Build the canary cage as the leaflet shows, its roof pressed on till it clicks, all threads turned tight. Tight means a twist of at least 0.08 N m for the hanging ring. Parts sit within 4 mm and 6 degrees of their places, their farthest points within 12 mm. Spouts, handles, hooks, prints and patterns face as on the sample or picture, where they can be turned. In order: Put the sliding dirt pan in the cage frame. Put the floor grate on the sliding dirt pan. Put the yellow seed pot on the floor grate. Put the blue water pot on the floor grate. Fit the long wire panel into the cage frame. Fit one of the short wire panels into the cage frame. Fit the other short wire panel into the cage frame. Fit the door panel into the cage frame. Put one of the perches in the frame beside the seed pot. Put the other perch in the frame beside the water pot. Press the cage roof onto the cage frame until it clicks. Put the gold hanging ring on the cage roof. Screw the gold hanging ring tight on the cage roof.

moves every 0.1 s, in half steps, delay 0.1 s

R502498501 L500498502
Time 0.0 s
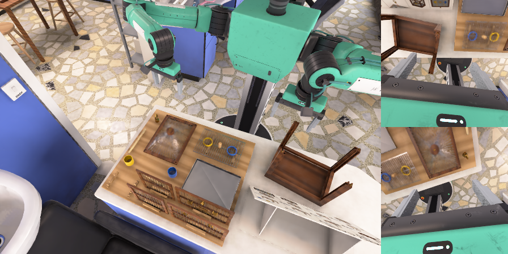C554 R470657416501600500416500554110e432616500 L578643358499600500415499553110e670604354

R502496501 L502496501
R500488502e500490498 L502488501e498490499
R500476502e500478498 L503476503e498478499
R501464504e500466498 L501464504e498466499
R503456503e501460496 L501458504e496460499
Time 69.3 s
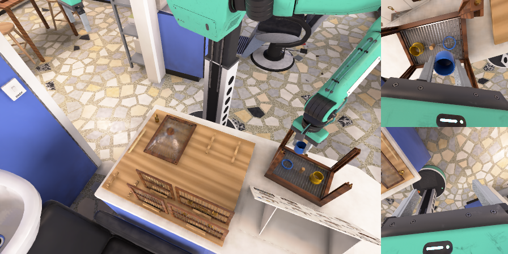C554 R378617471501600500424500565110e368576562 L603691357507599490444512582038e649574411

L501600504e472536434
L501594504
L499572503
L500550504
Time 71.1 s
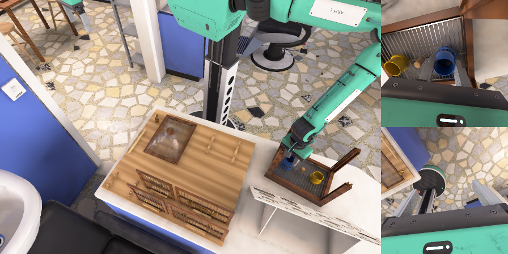C554 R378617471501600500424500565110e368576562 L603715357507599490444512582038e641583394

L501508502
L500506504500500500500
L498502505
L498500505506500504500
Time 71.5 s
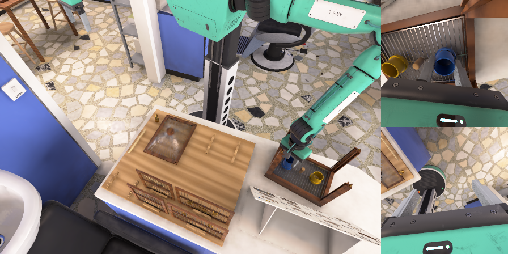C554 R378617471501600500424500565110e368576562 L603717358507599489444513582038e640584393

L499500503510500509500
L503500501512500508500
L503500501512500508500
L500502500
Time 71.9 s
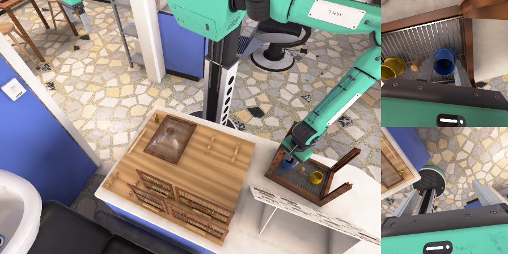C554 R378617471501600500424500565110e368576562 L603717358502600496443504582038e640584393

L502504499503500503500
L503504501
hold
L501498502
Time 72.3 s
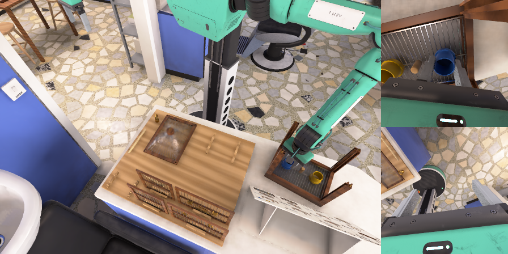C554 R378617471501600500424500565110e368576562 L603719357500600499443501582038e639585392

hold
L501498502500500500514
hold
hold
hold
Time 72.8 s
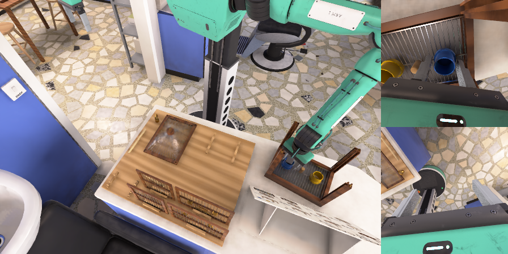C554 R378617471501600500424500565110e368576562 L603719357500600499443501582052e639585392

hold
L499482503
L499460503
L501434502
L501412502
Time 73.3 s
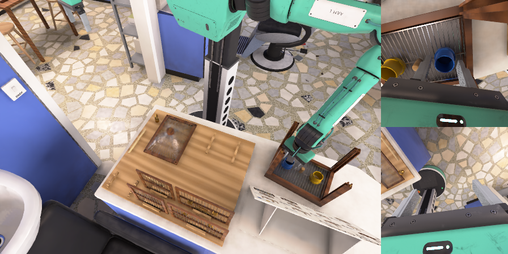C554 R378617471501600500424500565110e368576562 L603711357500600499443501582052e642581397

L501396502e539464571
L499390503e535470572
L499392503e529474568
L498394501500500500484
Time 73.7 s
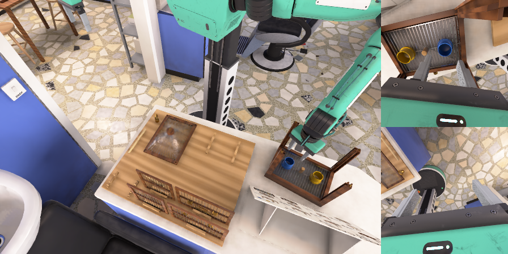C554 R378617471501600500424500565110e368576562 L603691357500600499443501582052e650574412

L486398493499504498500
L470406484501508497500
L447434469501516497500
L426462454503522497500
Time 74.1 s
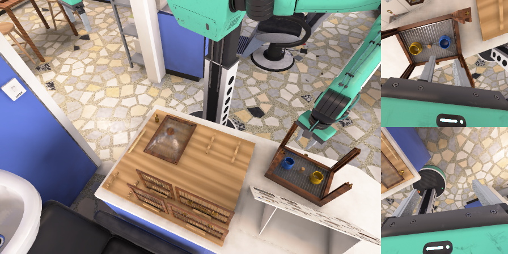C554 R378617471501600500424500565110e368576562 L599670355501600499447502585036e651571416

L413482444502524495500e465542413
L408488442502526495500e460548410
L410488446500526496500
L410488447500526496500
